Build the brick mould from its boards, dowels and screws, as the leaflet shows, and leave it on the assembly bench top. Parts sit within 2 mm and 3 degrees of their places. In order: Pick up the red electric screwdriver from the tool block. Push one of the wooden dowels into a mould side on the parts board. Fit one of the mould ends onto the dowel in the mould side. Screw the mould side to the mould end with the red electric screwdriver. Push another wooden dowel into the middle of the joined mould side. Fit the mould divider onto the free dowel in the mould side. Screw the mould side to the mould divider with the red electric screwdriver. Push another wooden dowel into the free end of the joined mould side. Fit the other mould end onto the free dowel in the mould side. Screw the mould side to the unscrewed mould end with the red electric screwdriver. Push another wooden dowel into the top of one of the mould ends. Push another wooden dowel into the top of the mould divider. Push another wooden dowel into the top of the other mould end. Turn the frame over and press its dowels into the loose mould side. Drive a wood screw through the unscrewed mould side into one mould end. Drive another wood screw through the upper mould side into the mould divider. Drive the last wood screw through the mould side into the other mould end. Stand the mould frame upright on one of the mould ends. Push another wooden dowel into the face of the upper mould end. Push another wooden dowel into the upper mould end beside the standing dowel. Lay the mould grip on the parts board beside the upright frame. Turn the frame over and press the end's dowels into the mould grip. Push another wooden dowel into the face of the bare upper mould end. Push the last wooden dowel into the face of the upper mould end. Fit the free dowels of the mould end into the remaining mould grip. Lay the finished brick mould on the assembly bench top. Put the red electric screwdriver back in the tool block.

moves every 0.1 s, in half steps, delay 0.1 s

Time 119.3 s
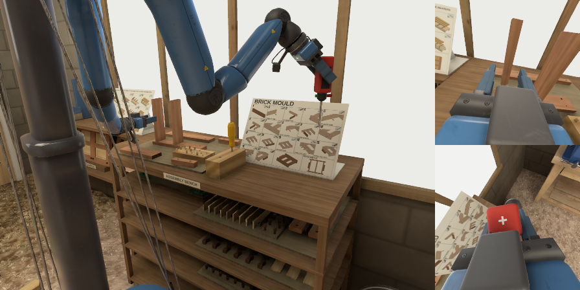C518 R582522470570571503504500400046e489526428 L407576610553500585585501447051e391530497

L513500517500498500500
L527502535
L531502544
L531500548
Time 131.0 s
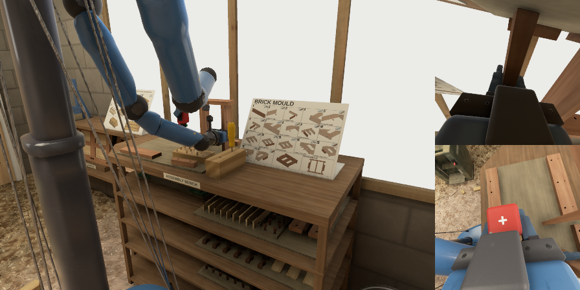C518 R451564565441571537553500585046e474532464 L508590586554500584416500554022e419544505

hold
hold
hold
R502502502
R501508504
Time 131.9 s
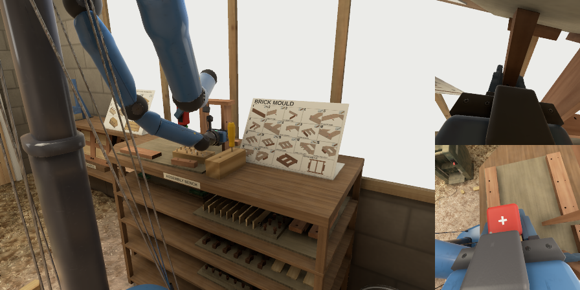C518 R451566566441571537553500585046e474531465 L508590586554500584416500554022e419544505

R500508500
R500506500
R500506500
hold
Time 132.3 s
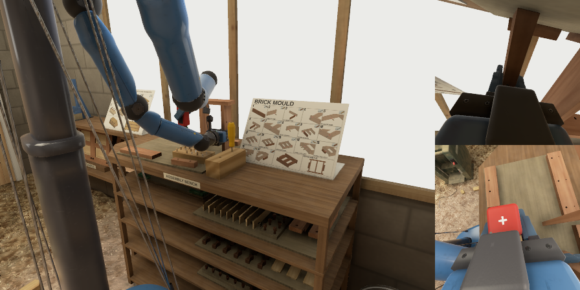C518 R451567566441571537553500585046e474531465 L508590586554500584416500554022e419544505

R500504500
hold
hold
hold
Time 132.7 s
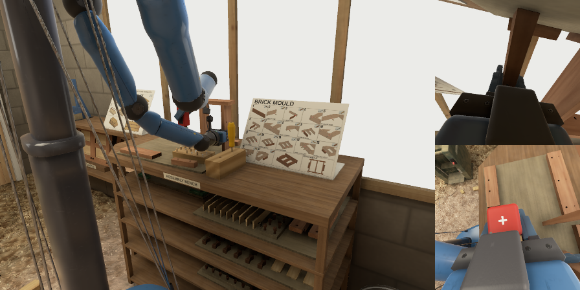C518 R451567566441571537553500585046e474531465 L508590586554500584416500554022e419544505

hold
hold
hold
hold
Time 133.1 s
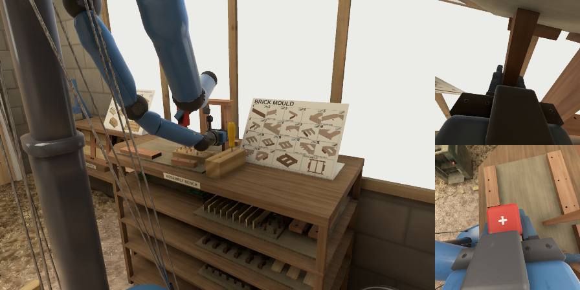C518 R451567566441571537553500585046e474531465 L508590586554500584416500554022e419544505

hold
hold
hold
hold
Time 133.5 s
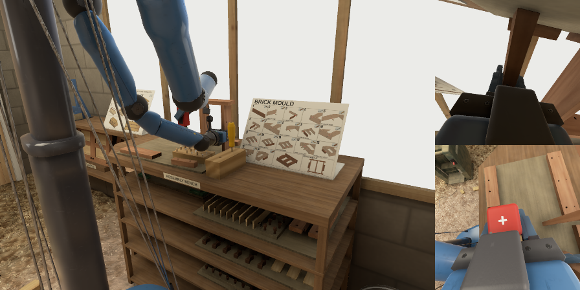C518 R451567566441571537553500585046e474531465 L508590586554500584416500554022e419544505

hold
hold
hold
hold
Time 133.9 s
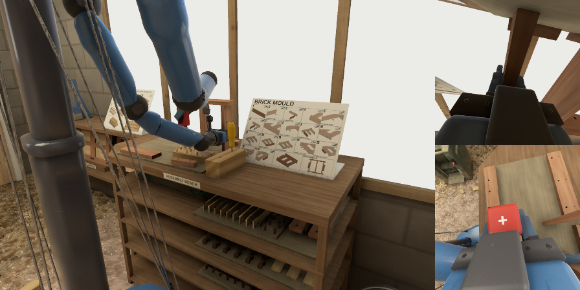C518 R451567566441571537553500585046e474531465 L508590586554500584416500554022e419544505

hold
hold
hold
hold
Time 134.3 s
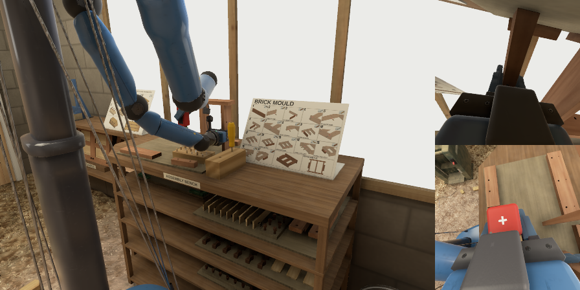C518 R451567566441571537553500585046e474531465 L508590586554500584416500554022e419544505

hold
hold
hold
R500492500
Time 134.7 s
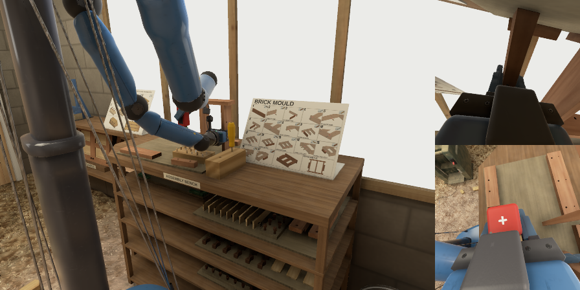C518 R451567566441571537553500585046e474531465 L508590586554500584416500554022e419544505

R500482500
R500474502
R500474500
R500474500
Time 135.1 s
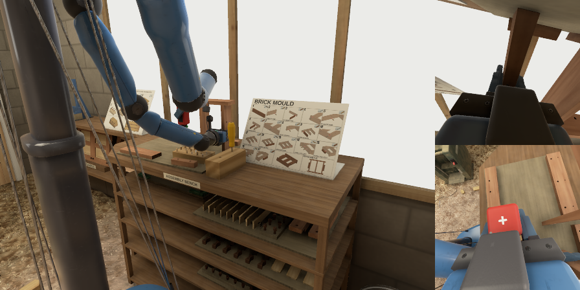C518 R451564565441572537553500585046e474531465 L508590586554500584416500554022e419544505

R500472500
R502462502
R501452504
R507440514500502500500
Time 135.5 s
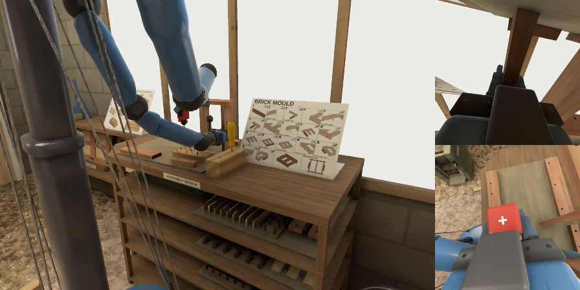C518 R451557566441572537553500585046e474530466 L508590586554500584416500554022e419544505

R513430523500504500500
R521416535500506500500
R524406542500508500500
R525402544500508500500
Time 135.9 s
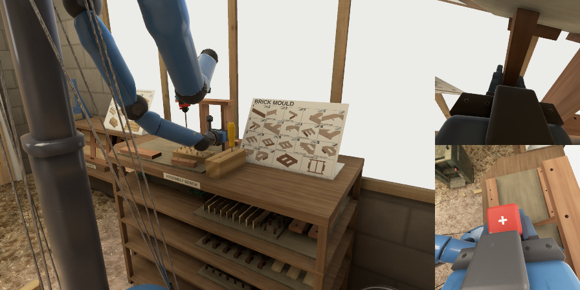C518 R455541572442572539556500583046e477522475 L508590586554500584416500554022e419544505

R526402542500510500500
R526402542500510500500
R527402545502508500500
R530406550502510500500
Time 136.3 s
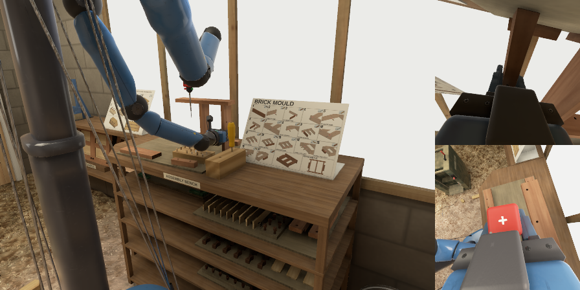C518 R460519581445572543562500579046e480508485 L508590586554500584416500554022e419544505

R535412555500514500500
R540430560500516500500
R543452558502516500500
R532490542502514500500
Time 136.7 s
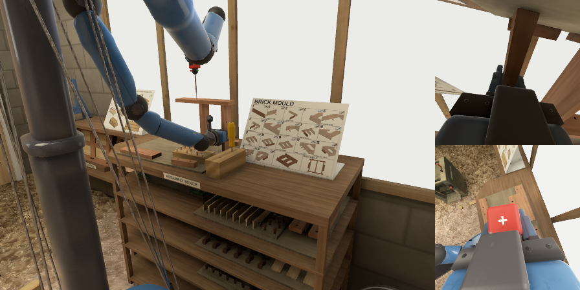C518 R468502594449571548569500572046e483490494 L508590586554500584416500554022e419544505

R517520524
R506524510
hold
hold
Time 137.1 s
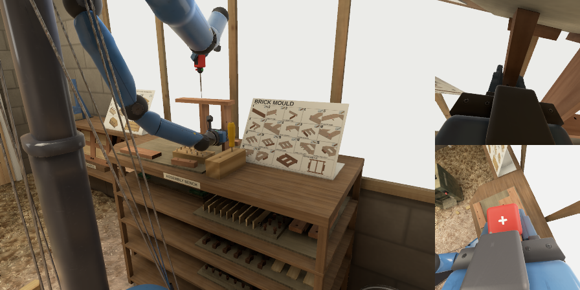C518 R472505598452571551573500569046e484489494 L508590586554500584416500554022e419544505

hold
hold
R500504500
R500510500
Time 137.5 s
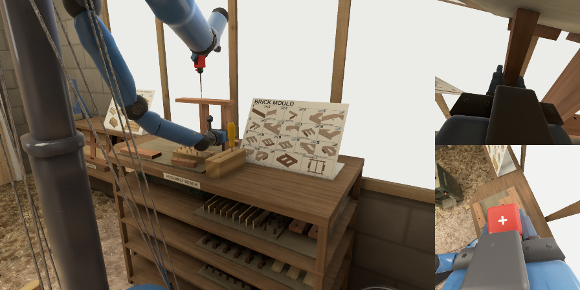C518 R472505598452571551573500569046e484489494 L508590586554500584416500554022e419544505

R500514500
R500512500500502500500
R500506500
hold
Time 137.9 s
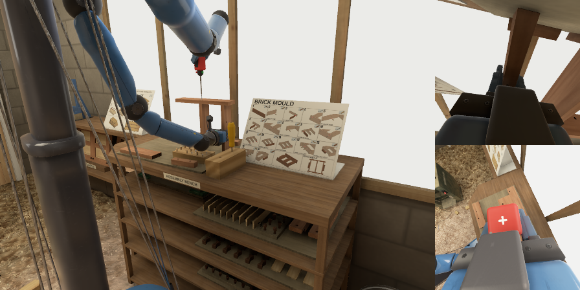C518 R472508598452571552573500568046e484491494 L508590586554500584416500554022e419544505

hold
R500506498
R500514498
R500518500
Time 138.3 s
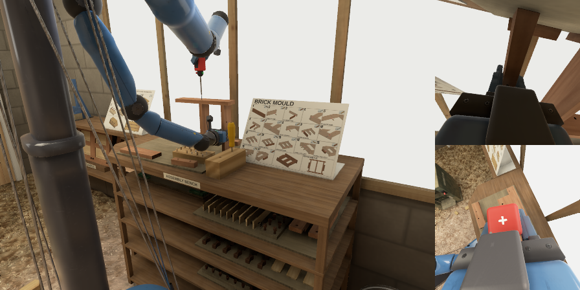C518 R472509598452571552573500568046e484492493 L508590586554500584416500554022e419544505

R500520500
R500522500
R500524500
hold
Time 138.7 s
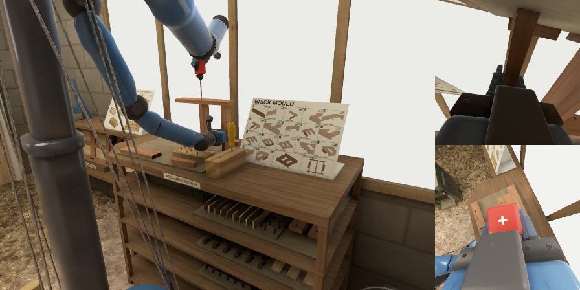C518 R471512598452571552573500568046e484493493 L508590586555500584416500555022e419544505

R502526502
hold
hold
hold
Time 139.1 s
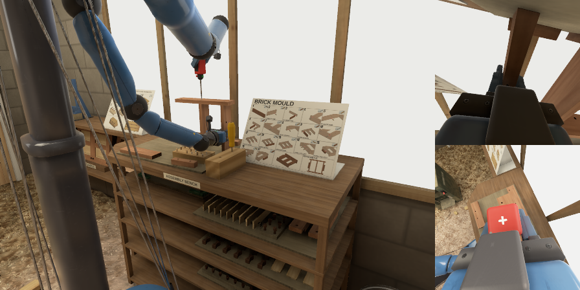C518 R472512598452571552573500568046e484493493 L508590586555500584416500555022e419544505

R499526504
hold
R501526504
hold
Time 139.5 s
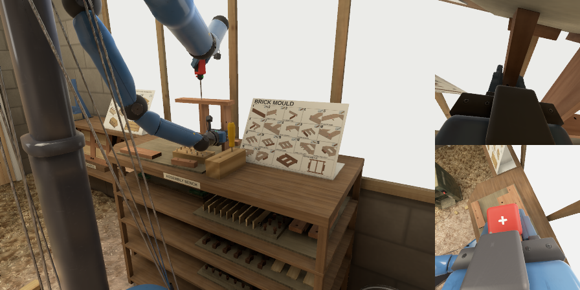C518 R471512598452571552573500568046e484493493 L508590586555500584416500555022e419544505

hold
hold
R502526502
hold
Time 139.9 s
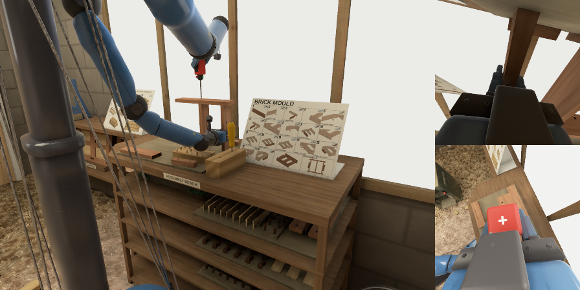C518 R471513598451570552573500569046e484493493 L508590586555500584416500555022e419544505

hold
hold
R501524504
hold
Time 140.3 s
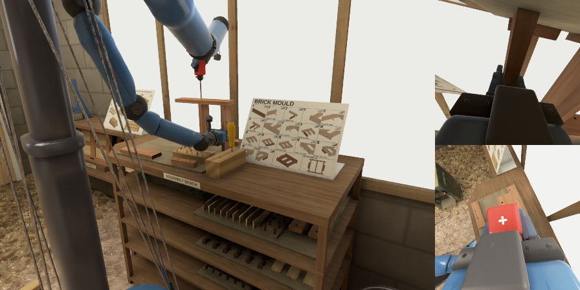C518 R471513598451570552573500569046e484493493 L508590586555500584416500555022e419544505

R501524504
L501504504500498502500
R503524503
R503524503
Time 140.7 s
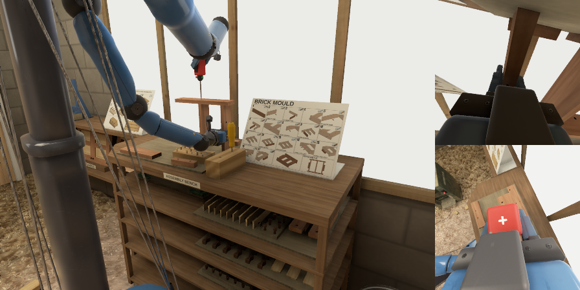C518 R471513598451571551573500569046e484493493 L508590586555500584416500555022e419544505

hold
hold
R503524505
hold
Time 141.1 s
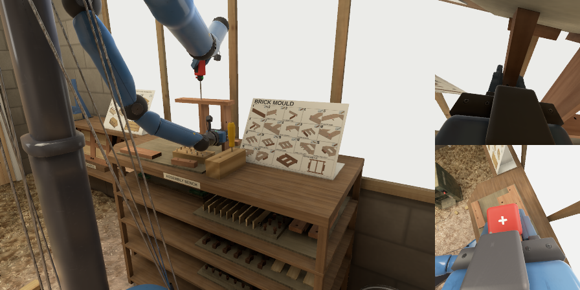C518 R471513598451570552573500569046e484493493 L508590586555500584416500555022e419544505

R501524504
hold
hold
R503524503
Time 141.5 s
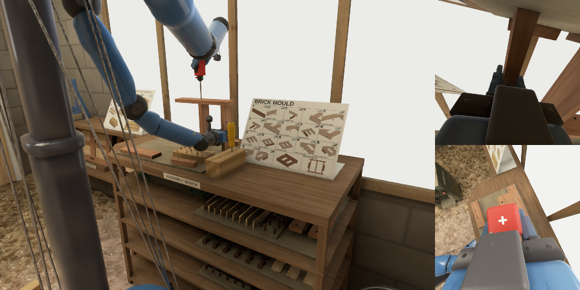C518 R471514598451571551573500569046e484493493 L508590586555500584416500555022e419544505

hold
R503528505
R503530505
R503532505
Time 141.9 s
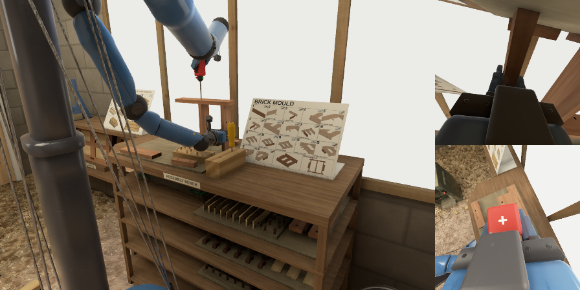C518 R471514598451570551573500569046e484493493 L508590586555500584416500555022e419544505

R503534505
R503536505
hold
hold
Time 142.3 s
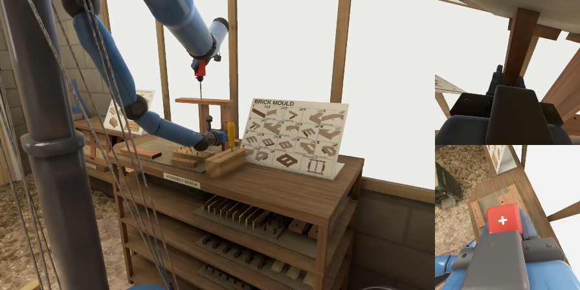C518 R471514598451570552572500569046e484493493 L508590586555500583417500555022e419544505

hold
hold
R501534504
R501534504
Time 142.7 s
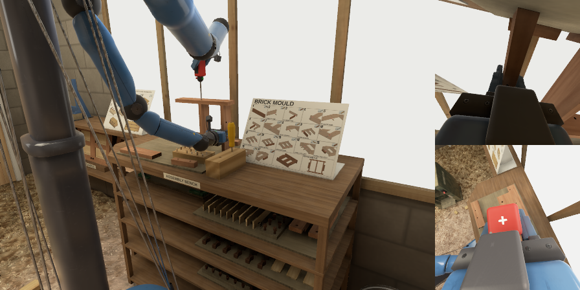C518 R471514598451570552572500569046e484494493 L508590586555500583417500555022e419544505

hold
R503534505
hold
hold
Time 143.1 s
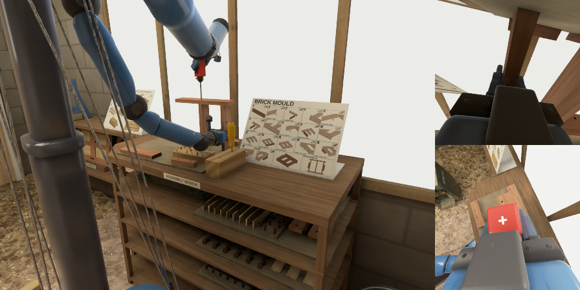C518 R471515598451570552572500569046e484494492 L508590586555500583417500555022e419544505

R501534504
hold
hold
R503534507
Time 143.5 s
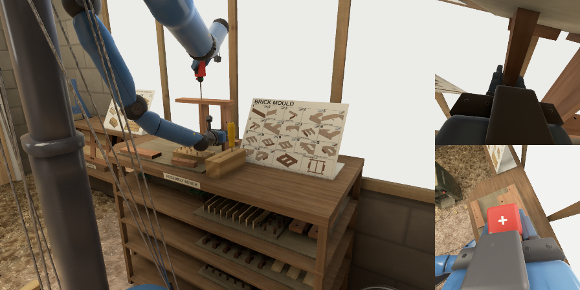C518 R471515598451570552572499569046e484494492 L508590586555500584416500555022e419544505

hold
R503534505
hold
R501534504
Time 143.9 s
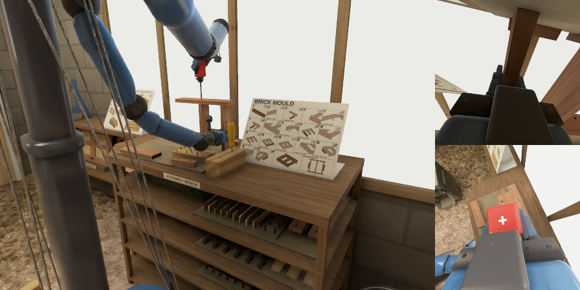C518 R471515598451570551572500569046e484494492 L508590586555500583417500555022e419544505

hold
hold
R503534505
hold
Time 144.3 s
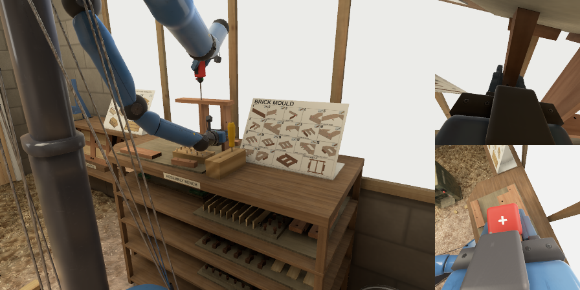C518 R471515598451570551572499570046e484494492 L508590586555500583417500555022e419544505

hold
R503536505
hold
hold
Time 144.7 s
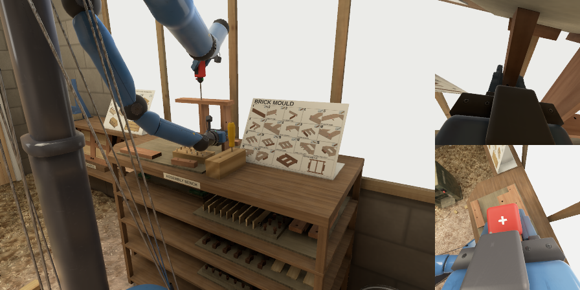C518 R471515598451570551572499570046e484494492 L508590586555500583417500555022e419544505

hold
R503538507
hold
hold
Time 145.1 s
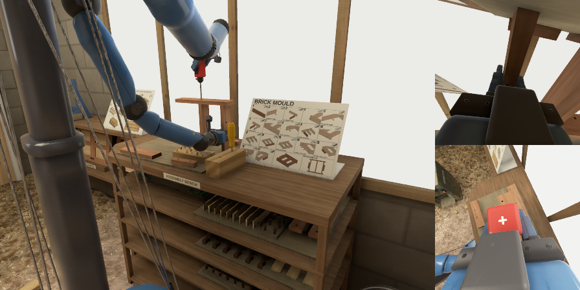C518 R471515598451570551572499570046e484493493 L508590586555500583417500555022e419544505

hold
hold
hold
hold
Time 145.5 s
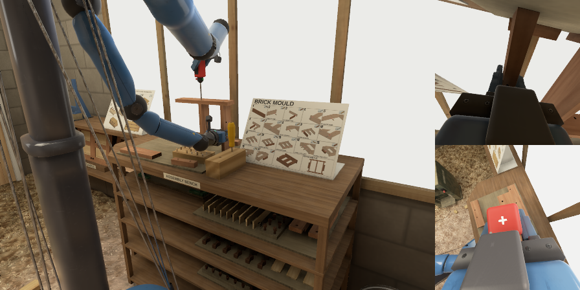C518 R471515598451570551571499570046e484493493 L508590586555500583417500555022e419544505

hold
hold
hold
hold
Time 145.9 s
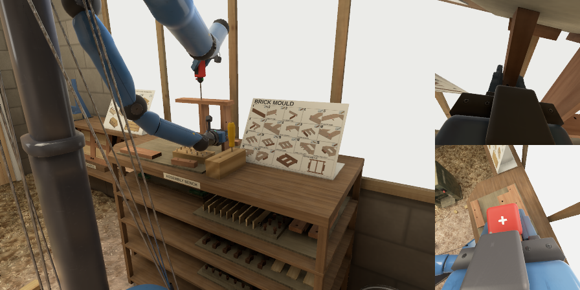C518 R471515598451570551572499570046e484493493 L508590586555500583417500555022e419544505

R503538505
hold
hold
hold
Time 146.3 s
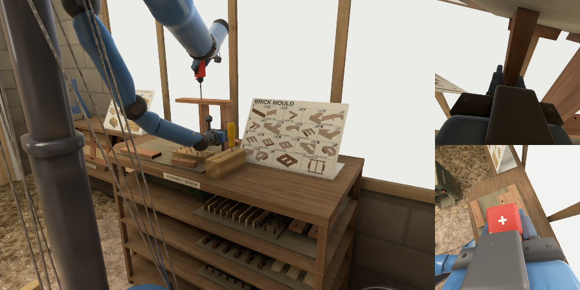C518 R471515598451570551572499570046e484494492 L508590586555500583417500555022e419544505

hold
hold
hold
hold
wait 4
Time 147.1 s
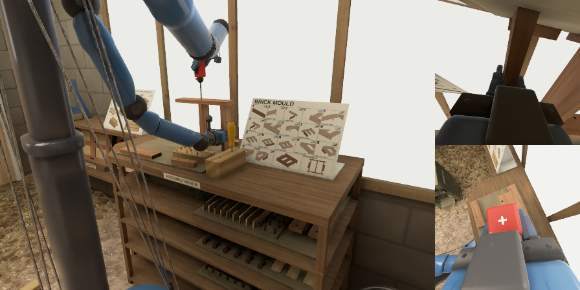C518 R471515598451570551572499570046e484494492 L508590586555500583417500555022e419544505

R503520507
R503500507
R503476505
R507456497498504500500
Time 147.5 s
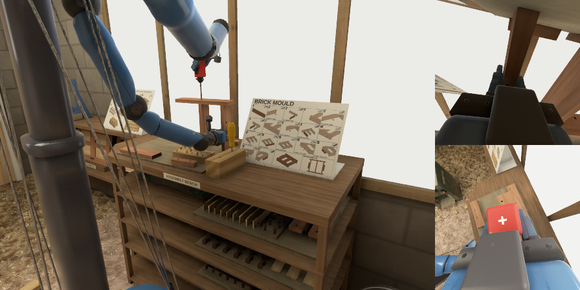C518 R471515598452571551573500568046e484493493 L508590586554500584416500554022e419545505

R524462473498512498500
R546484447497522497500
R563502428496530499500
R573508420496534499500
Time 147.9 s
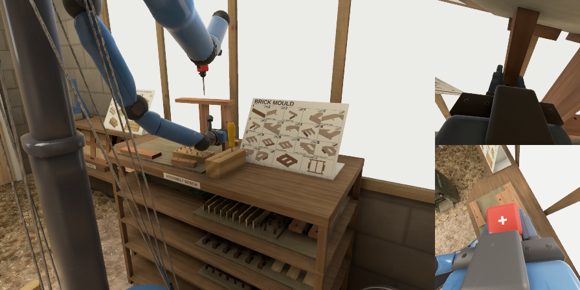C518 R479509591460573555581500559046e486504487 L508590586554500584416500554022e419544505

R576512416497538497500
R576512416497538497500
R576512416498538500500
R576512416498538500500
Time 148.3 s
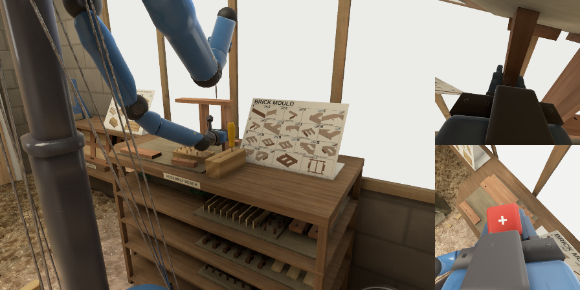C518 R495511572478574563594500534046e489519475 L508590586554500584416500554022e419544505

R576514416500536500500
R576516414500532500500 L498500500
R574518414500528500500 L497478497500502502500
R574520414498526500500 L493450494496502499500
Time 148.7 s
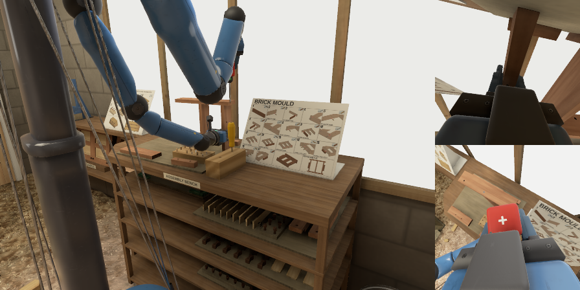C518 R512515554494574567600500509046e491529462 L508590586554501584416500554022e417545504

R571520411498524500500 L476426497494502489500
R569518409498522498500 L455422498488502479500
R567518408498522498500 L440420503482500469500
R569520411500522500500 L433414506479500465500
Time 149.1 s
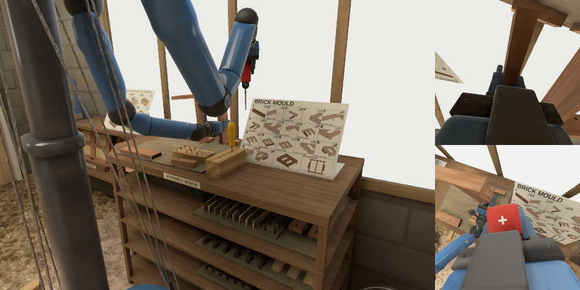C518 R528519535507575566600499491046e494535450 L501576586557503582419518555022e402549496

R570522415500522500500 L431414507479500467500
R567522416500520500500 L435416508480500469500
R559516427500518498500 L443426506484498472500
R549514437500516498500 L452436504487498477500
